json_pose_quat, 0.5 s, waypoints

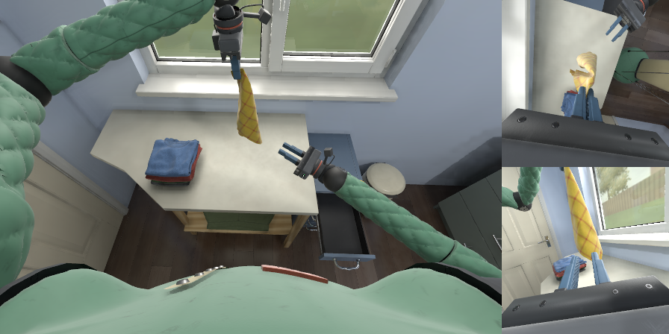R 603 -122 1012, 52 84 14, 85 -53 0, 24. L 686 36 1259, 0 -9 -100, -100 4 0, 2. Base. Head 0 57. Camera 132 -2 1638, 53 0 -85, 0 -100 0
{"right": {"position": [0.603, -0.122, 1.012], "rotation": [0.365, -0.573, -0.318, -0.661], "gripper": 0.024}, "left": {"position": [0.686, 0.036, 1.259], "rotation": [0.031, 0.693, -0.720, 0.030], "gripper": 0.002}, "base": [0.000, 0.000, 0.000], "head": [-0.002, 1.001]}

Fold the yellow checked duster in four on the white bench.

{"right": {"position": [0.604, -0.120, 1.013], "rotation": [0.365, -0.574, -0.318, -0.660]}, "left": {"position": [0.685, 0.038, 1.260], "gripper": 0.000}, "head": [0.000, 1.000]}
